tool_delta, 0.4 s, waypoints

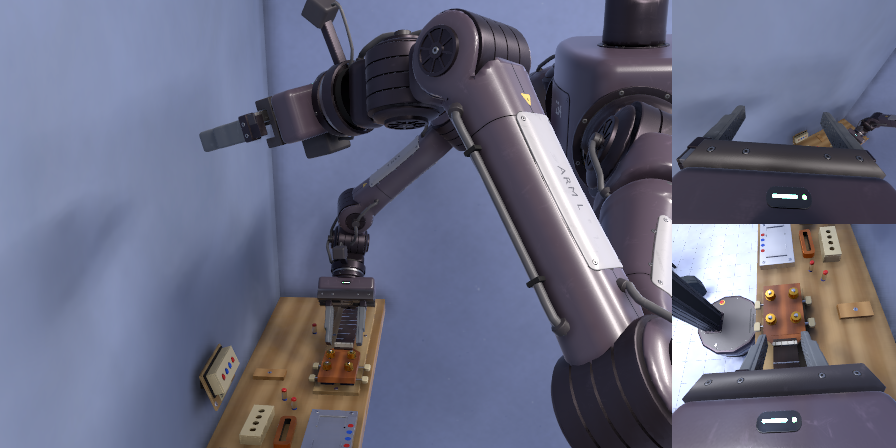R -7 691 1386, -9 71 -70, -99 0 13, 48. L -91 163 832, -71 29 64, 66 -5 75, 110. Base. Camera 1592, -1 31 95, 100 3 0

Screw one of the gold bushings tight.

R519496493503475496478 L500500500 B500500500
